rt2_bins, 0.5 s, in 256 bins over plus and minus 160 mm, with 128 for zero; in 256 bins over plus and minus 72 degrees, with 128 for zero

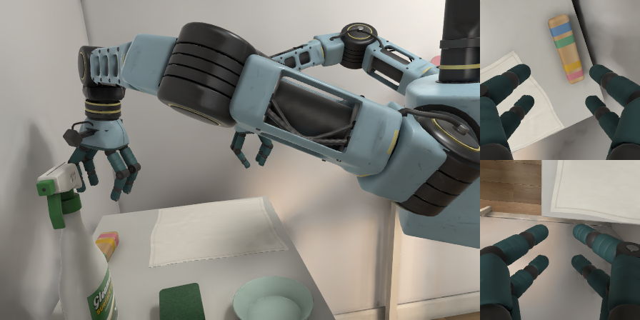R 518 -103 109, 0 -1 -100, 70 71 -1, 23, tips 19 -19 131, 19 20 131, -19 20 131, -19 -20 131. L 607 299 169, 16 8 -98, 95 26 18, 57, tips 19 36 131, 19 -36 131, -19 -36 131, -19 36 131. Base. Camera 37 694 399, 52 -80 -29, -85 -53 -7

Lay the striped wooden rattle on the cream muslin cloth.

0 127 131 107 128 128 119 204 128 125 129 128 132 130 128 132 130 128 124 130 142 124 96 126 126 151 124 128 128 128 128 128 128 128 128 128 128 128 128 128 128 128
